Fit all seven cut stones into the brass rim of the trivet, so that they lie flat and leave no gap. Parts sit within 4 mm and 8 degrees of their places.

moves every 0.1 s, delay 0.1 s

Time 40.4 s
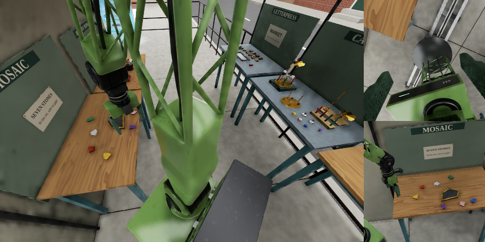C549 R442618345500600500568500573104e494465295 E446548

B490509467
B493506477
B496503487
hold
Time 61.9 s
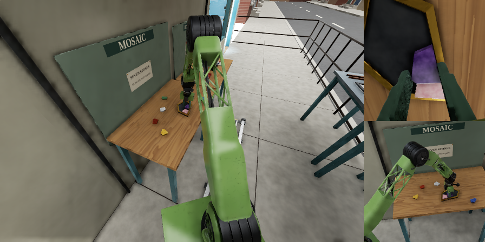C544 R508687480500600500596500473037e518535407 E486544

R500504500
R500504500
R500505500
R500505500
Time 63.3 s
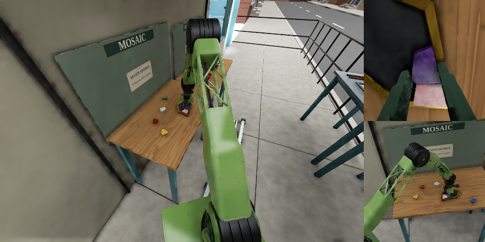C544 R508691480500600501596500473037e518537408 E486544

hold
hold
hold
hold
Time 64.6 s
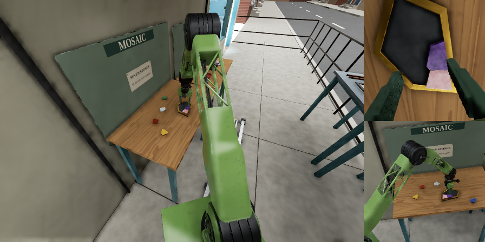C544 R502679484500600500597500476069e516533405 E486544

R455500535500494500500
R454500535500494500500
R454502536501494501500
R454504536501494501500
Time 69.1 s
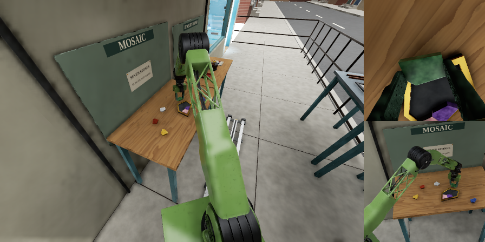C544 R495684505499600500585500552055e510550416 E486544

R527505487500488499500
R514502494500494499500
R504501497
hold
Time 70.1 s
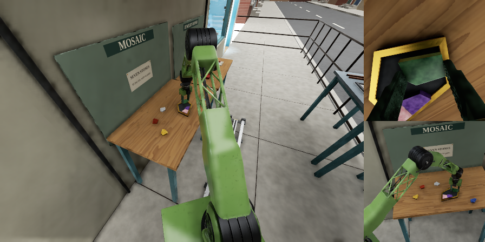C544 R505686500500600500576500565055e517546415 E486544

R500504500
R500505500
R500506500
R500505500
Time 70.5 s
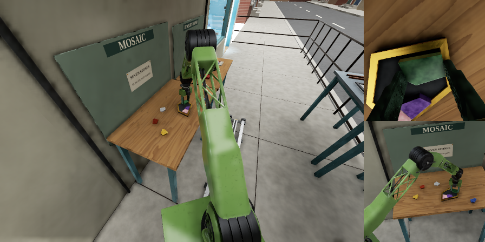C544 R505688500500600500576500565055e517547415 E486544

R500504501
R500503502
hold
R500500501
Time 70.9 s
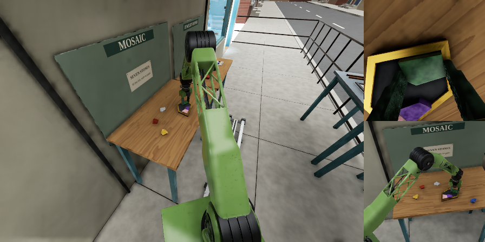C544 R505690500500600500576500565055e517549416 E486544

hold
hold
R500500501500500500510
R500500501500500500505
R500501500
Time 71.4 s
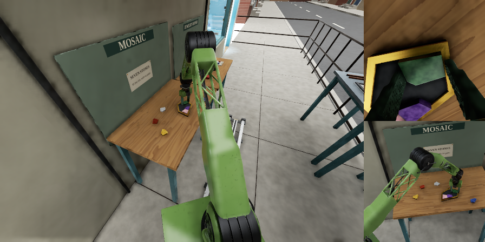C544 R505690501500600500576500565064e517549416 E486544

hold
hold
hold
R500498500
R500495500
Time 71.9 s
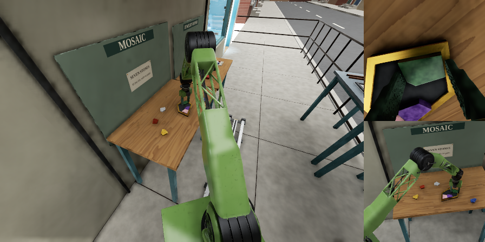C544 R505690501500600500576500565060e517549416 E486544

R499489499
R498481499500501500500
R491477496500503500500
R481479491500506500500
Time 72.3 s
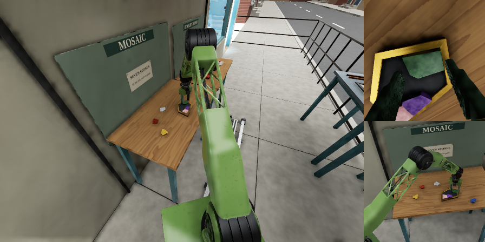C544 R504684500500600500577500564060e517546415 E486544

R468487485500509500500
R458493481500512500500
R452499478500513500500
R450503477500514500500
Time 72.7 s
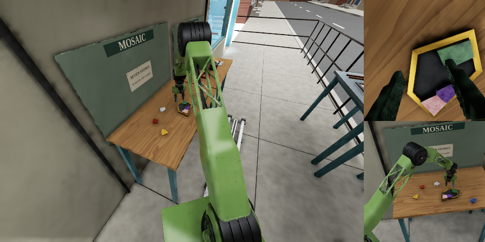C544 R489679493500600500586500551060e509540409 E486544

R451504476500514500500
R450505476500514500500
R453506478500513501500
R459506481500512501500
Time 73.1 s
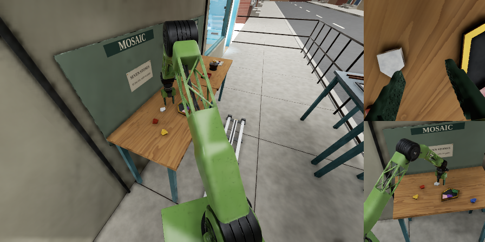C544 R468681483500600500595499532060e495538404 E486544

R470504486500509500500
R482503491499505500500
R492502496
hold
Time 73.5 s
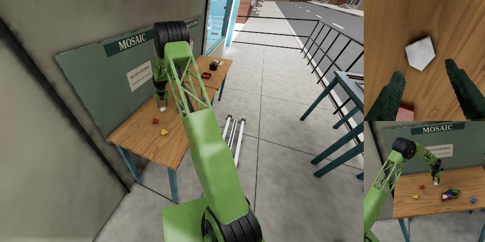C544 R457683478500600500598500521060e487538401 E486544

hold
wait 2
R500504503500502500500
R499509505500504500500
R499515507500505500500
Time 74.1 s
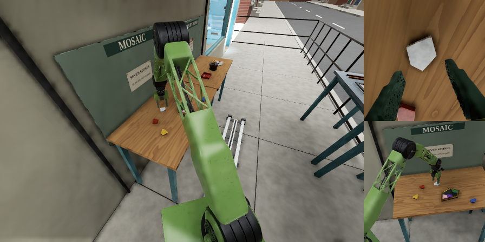C544 R456683478500600500598500520060e486539402 E486544

R499517506500505500500
R499518504500504500500
R499515502
R500510501
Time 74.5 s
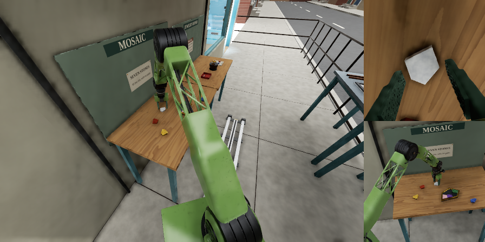C544 R456690480500600500599500513060e485545405 E486544

R500506500501500500482
hold
R500501499500500500500
hold
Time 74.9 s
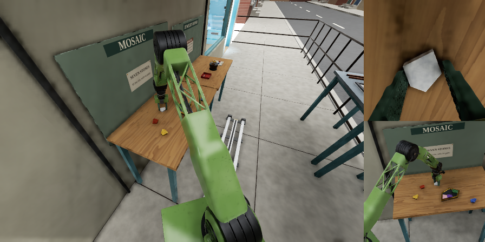C544 R456693481500600500599500513046e485546406 E486544

hold
R500498500500500500495
R500494500
R501484500
R502477501
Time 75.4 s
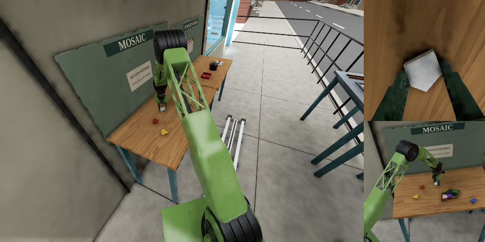C544 R456692480500600500599500513046e485546406 E486544

R508475502500498500500
R516478504500496500500
R530485507500494500500
R541493510499492500500
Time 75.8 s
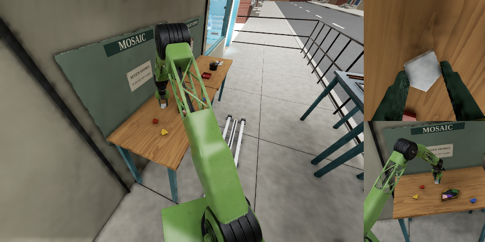C544 R459683481500600500599500516046e489540403 E486544

R548498512499490500500
R550499512500489500500
R550501511501489500500
R550504512500489500500
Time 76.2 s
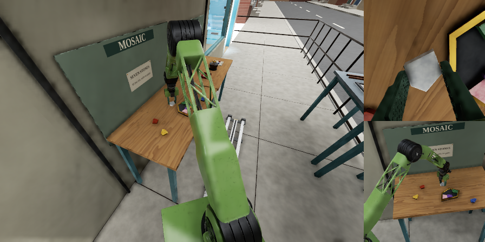C544 R479681486500600500595500530046e501538406 E486544

R550507512500489499500
R549509512500490499500
R544508510500491500500
R537507509500492500500
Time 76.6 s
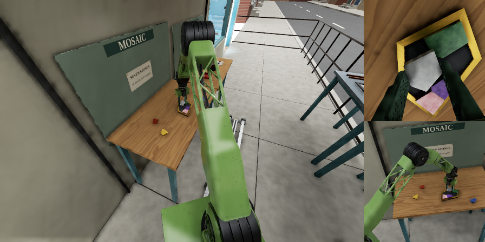C544 R501684491500600500589500545046e514540410 E486544

R525505506500495500500
R513502503500497500500
hold
R500500500
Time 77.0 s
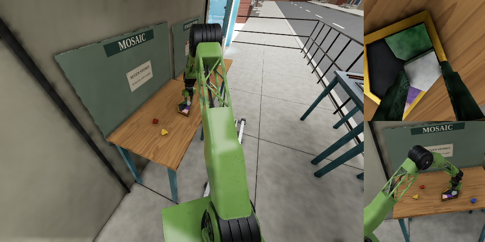C544 R512686494499600500585501553046e522542412 E486544

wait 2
R500500500
R500501500
R500503500501499500500
R500504500
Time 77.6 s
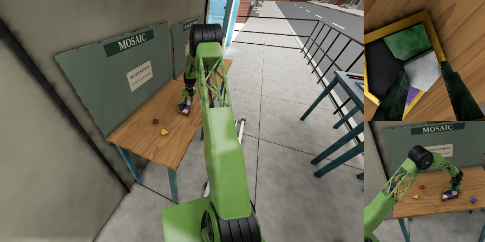C544 R512686494500600500585500553046e522542412 E486544

R500505499
R500505500
R500505500
R500505500
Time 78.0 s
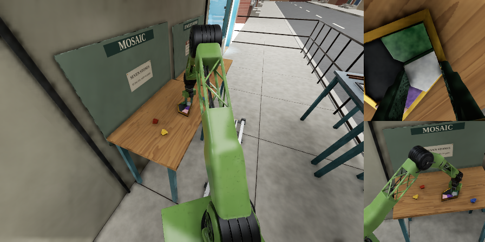C544 R512688494500600500584500554046e522543413 E486544

R500505500
R500504501
hold
hold
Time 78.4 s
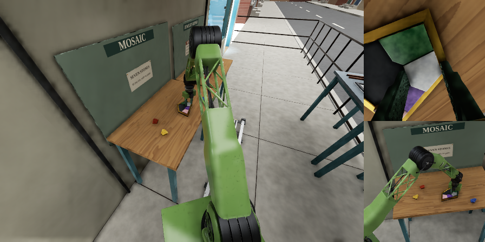C544 R512690494500600501584500554046e522544414 E486544

hold
hold
R501501500500500499510
R501501500500500499506
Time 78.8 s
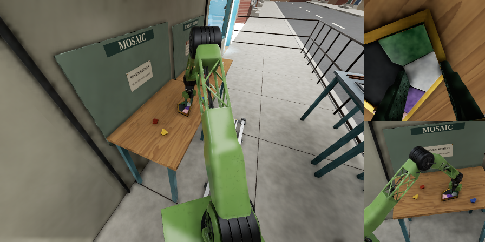C544 R512690494500600500584500554046e522544414 E486544

hold
hold
R500498500
R500496500
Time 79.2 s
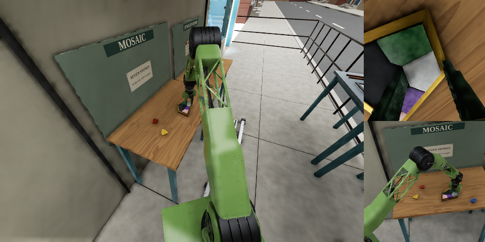C544 R513691494500600500584500554052e522544414 E486544

R499489500
R498481498
R495476491500499500507
R489478480
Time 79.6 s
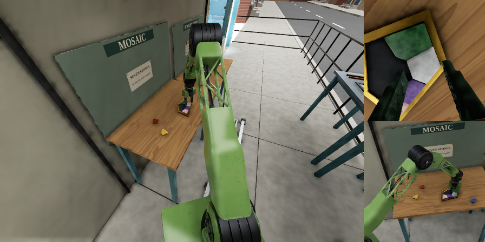C544 R512685493500600501584499554052e521541412 E486544

R482486469499498500500
R476493458499497500500
R473498452500497500500
R471499450500497500500
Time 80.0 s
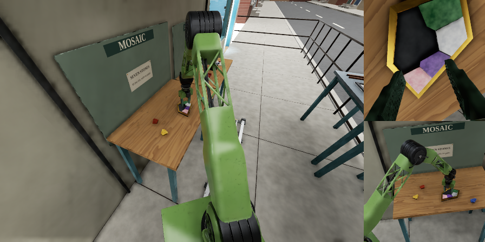C544 R503679478500600500582500557059e517531404 E486544

R471500450500497500500
R471500450499497500500
R471499450499496501500
R472500451499496501500
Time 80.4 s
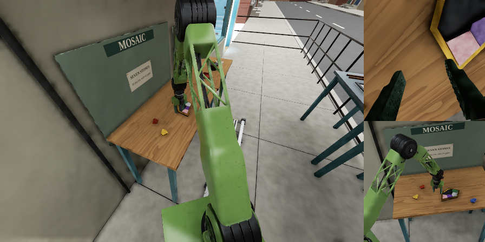C544 R491679456500600500580500561059e508522394 E486544

R472501450500497500500
R471502450500497500500
R471503450499497500500
R472506451499497500500
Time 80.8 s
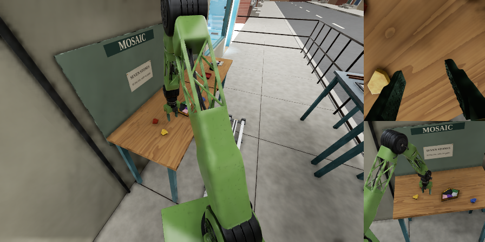C544 R478680435500600501576500565059e498515384 E486544

R473507454499497500500
R476506459499497500500
R482505469
R490503482500499500500
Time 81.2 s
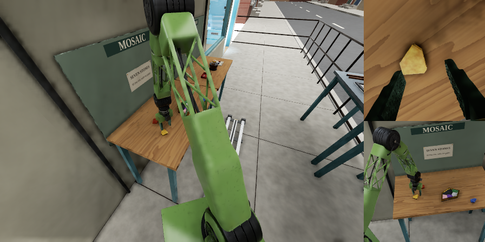C544 R467683415500600500573500568059e488512377 E486544

R496501492
hold
hold
hold
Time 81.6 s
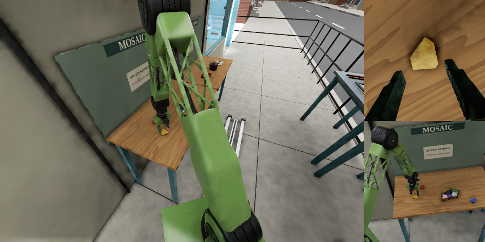C544 R466683412500600500573500568059e484512375 E486544

R499504502
R497509503
R496515505500501500500
R496517505
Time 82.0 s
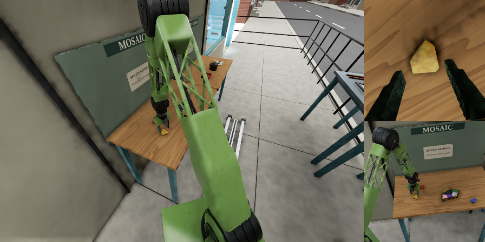C544 R465686413500600500573500568059e484514376 E486544

R497517503
R499515501
R500510501
R500505500500500500480
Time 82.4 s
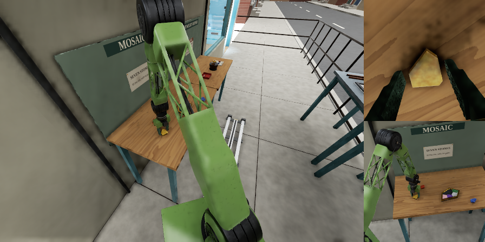C544 R464693414500600500574500568059e481519381 E486544

R500502500
R500501500
R500501500
hold
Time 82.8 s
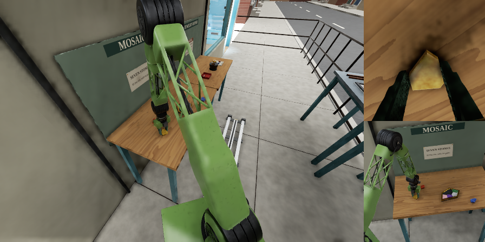C544 R464694414500600500574500568044e480521382 E486544

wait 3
R500498500
R500494500
R500485500
R501477501
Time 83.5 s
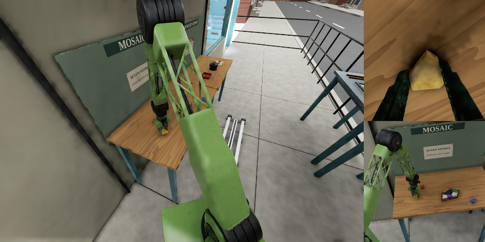C544 R464692414500600500574500568044e481520381 E486544

R504474507500499500500
R508477516500498500500
R514486529500497500500
R519494539500495500500
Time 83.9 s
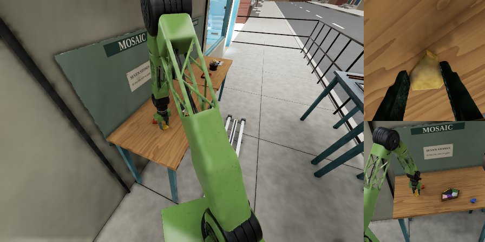C544 R466682419500600500572500569044e486513377 E486544

R522499545500494500500
R523500547500494500500
R524500547500494500500
R524501548501494500500
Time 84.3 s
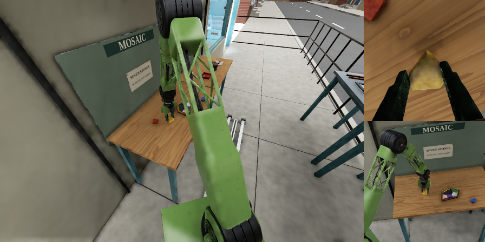C544 R476681439500600499566500575044e494516384 E486544

R524501548501494500500
R524504548500494500500
R524507548500494500500
R523508546501494500500
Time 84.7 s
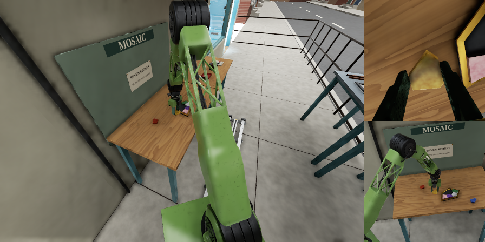C544 R486682460500600499559501581044e503524394 E486544

R521508541501495500500
R517508535501496500500
R512505524501497500500
R506502512
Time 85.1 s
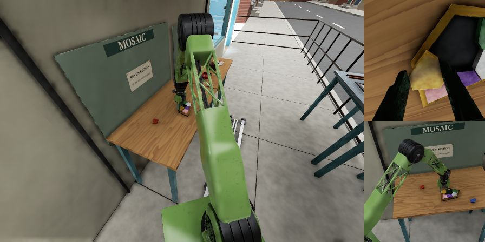C544 R495686477500600500553500585044e510533403 E486544

hold
R500500501
R500500500
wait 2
R500501500
R500503500
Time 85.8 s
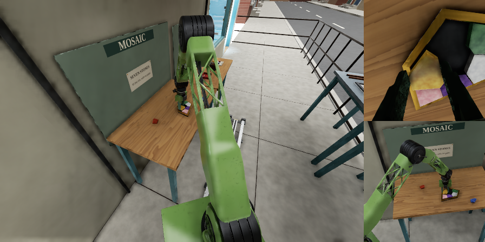C544 R496686478500600500552500585044e511534405 E486544

R500504500
R500505500
R500505500
R500506500
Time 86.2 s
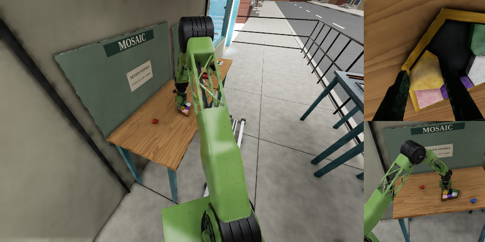C544 R496688479500600500552500585044e510535406 E486544

R500506500
R500505500
R500504499
hold
